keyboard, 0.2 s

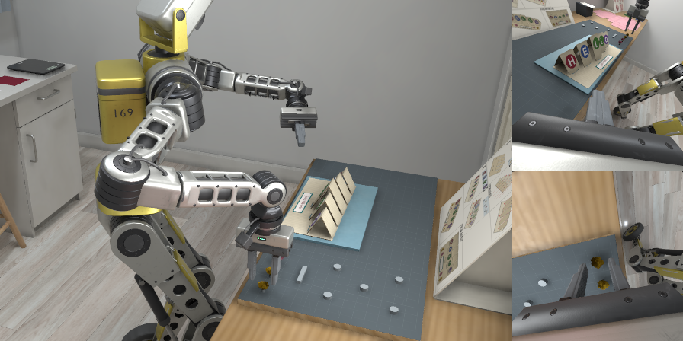R 40 759 1042, 0 100 0, -95 0 31, 37. L 160 708 1653, 7 47 -88, -100 0 -8, 0. Base. Camera 817, 1 44 90, 100 -3 0

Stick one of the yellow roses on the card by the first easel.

-
